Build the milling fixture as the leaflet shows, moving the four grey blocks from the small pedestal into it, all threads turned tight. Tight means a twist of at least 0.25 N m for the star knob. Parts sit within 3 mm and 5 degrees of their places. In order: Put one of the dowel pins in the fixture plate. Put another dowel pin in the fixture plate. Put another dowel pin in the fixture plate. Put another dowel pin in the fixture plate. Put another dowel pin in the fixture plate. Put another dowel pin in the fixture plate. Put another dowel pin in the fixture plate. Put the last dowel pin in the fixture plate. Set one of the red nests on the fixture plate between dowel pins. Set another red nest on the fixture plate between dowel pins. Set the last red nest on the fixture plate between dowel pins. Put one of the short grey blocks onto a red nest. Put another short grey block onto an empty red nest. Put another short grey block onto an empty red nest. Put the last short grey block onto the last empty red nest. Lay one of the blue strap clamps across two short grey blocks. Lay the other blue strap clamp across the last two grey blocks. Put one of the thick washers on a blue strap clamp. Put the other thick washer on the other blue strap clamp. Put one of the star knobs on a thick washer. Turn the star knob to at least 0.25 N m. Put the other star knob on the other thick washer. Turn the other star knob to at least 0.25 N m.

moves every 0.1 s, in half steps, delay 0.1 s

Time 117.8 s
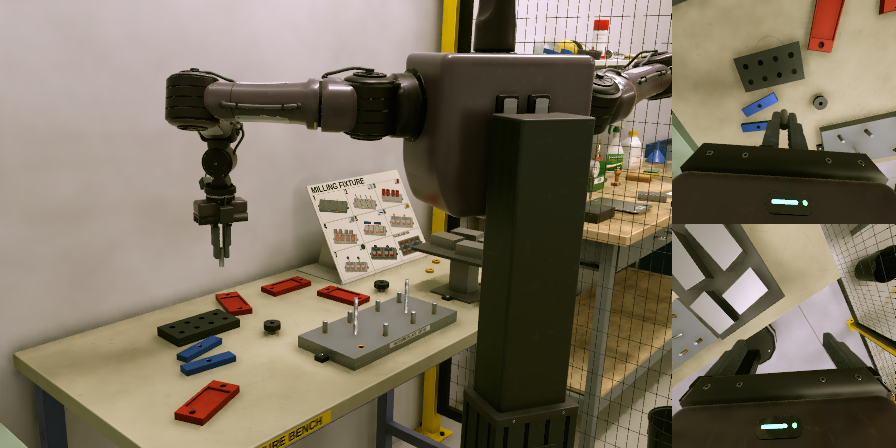C514 R631598685500600500595500531110e677509630 L447613618499600500589501545010e440520548

L614506499
L614506499
L609508498
L600512500e506502552
L587518500500498498500
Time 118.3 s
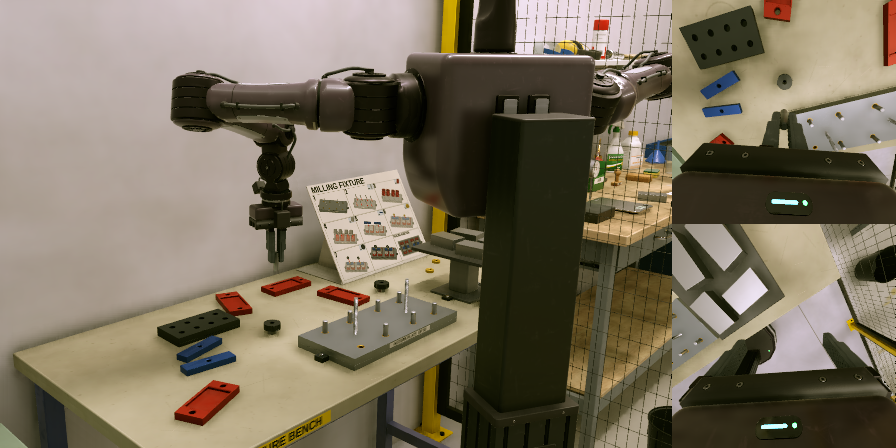C514 R631598685500600500595500531110e677510630 L474616619499600500589501545010e441522558

L569518499
L552518496
L532512498
L518508497
L510502498
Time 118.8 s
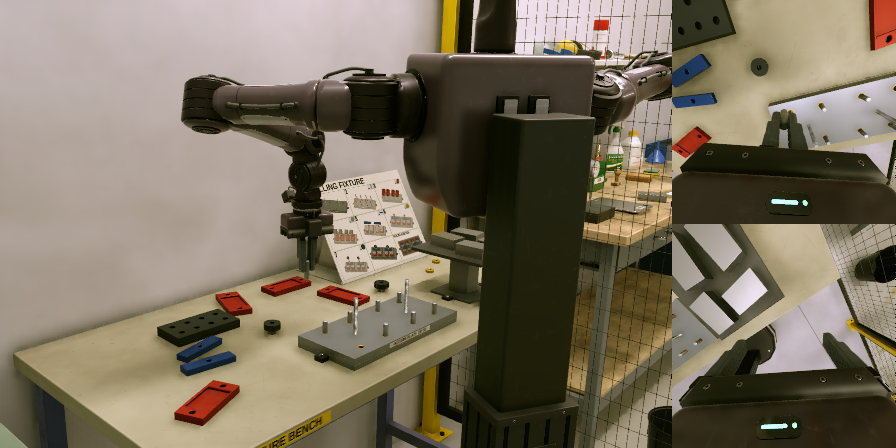C514 R631598685500600500595500531110e677510630 L487620619500600500589500546010e443524566

L502500498
hold
hold
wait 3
L497500496
hold
